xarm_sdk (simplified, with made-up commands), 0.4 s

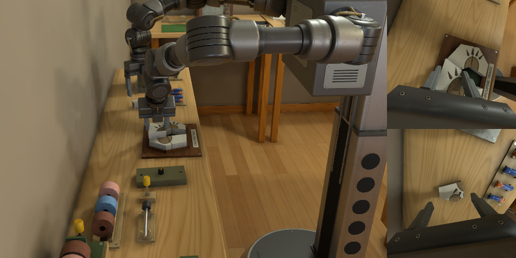R 641 -268 69, 0 0 -100, -86 -51 0, 89. L 576 29 58, 4 -48 -88, -100 -9 0, 49. Camera 527 1277 646, -5 -90 -43, -100 6 0
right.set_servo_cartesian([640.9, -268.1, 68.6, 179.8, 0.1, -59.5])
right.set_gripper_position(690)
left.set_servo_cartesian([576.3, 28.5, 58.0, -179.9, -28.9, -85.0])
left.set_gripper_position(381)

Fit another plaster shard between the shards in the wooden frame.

right.set_servo_cartesian([640.8, -268.2, 68.6, 179.8, 0.1, -59.5])
left.set_servo_cartesian([575.5, 28.8, 47.3, -179.9, -28.9, -85.0])
left.set_gripper_position(305)
